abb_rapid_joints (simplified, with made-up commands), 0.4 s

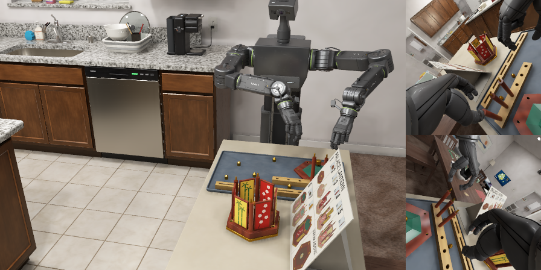R joints 88 8 -89 78 58 -57 40, 599 109 204, 13 -1 -99, 79 61 10, 31, tips 12 17 105, 20 61 105, 5 61 105, -8 34 56, -18 33 50. L joints 111 52 -123 86 97 -39 13, 621 280 202, -1 -1 -100, -94 35 0, 30, tips 13 -18 104, 20 -61 105, 5 -61 105, -8 -34 56, -18 -33 50. Torso joints 768. Base. Camera 2226 180 979, -87 -24 -43, -26 97 -2
T_ROB_R: MoveAbsJ [87.7,8.0,-89.5,78.2,57.7,-57.3,39.9], v10, fine, tool0;
T_ROB_R: g_MoveTo 30.9;
T_ROB_R: Set_thumb [12.4,17.4,104.6];
T_ROB_R: Set_index [19.9,60.9,105.5];
T_ROB_R: Set_middle [5.0,61.1,105.0];
T_ROB_R: Set_ring [-8.2,33.8,56.0];
T_ROB_R: Set_little [-18.0,32.7,49.7];
T_ROB_L: MoveAbsJ [111.2,52.1,-123.1,86.5,96.7,-38.7,12.9], v10, fine, tool0;
T_ROB_L: g_MoveTo 29.9;
T_ROB_L: Set_thumb [12.6,-18.2,104.2];
T_ROB_L: Set_index [19.6,-60.9,105.3];
T_ROB_L: Set_middle [5.3,-60.6,105.1];
T_ROB_L: Set_ring [-8.3,-33.7,55.8];
T_ROB_L: Set_little [-18.0,-32.9,49.8];
Set_torso [767.8];
Set_base [0.0,0.0,0.0];

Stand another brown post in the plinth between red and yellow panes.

T_ROB_R: MoveAbsJ [85.2,-11.1,-88.7,50.8,57.6,-48.9,28.6], v300, fine, tool0;
T_ROB_R: g_MoveTo 31.5;
T_ROB_R: Set_thumb [12.4,17.8,104.4];
T_ROB_R: Set_index [19.7,61.0,105.5];
T_ROB_R: Set_middle [4.5,61.2,105.0];
T_ROB_R: Set_ring [-8.2,33.8,56.1];
T_ROB_R: Set_little [-18.0,32.9,50.2];
T_ROB_L: MoveAbsJ [108.7,51.5,-123.2,83.7,95.6,-37.0,13.2], v80, fine, tool0;
T_ROB_L: g_MoveTo 30.1;
T_ROB_L: Set_thumb [12.7,-18.1,104.2];
T_ROB_L: Set_index [18.9,-61.4,105.1];
T_ROB_L: Set_middle [4.8,-60.5,105.1];
T_ROB_L: Set_little [-17.8,-32.9,49.7];
Set_base [0.0,0.1,0.0];
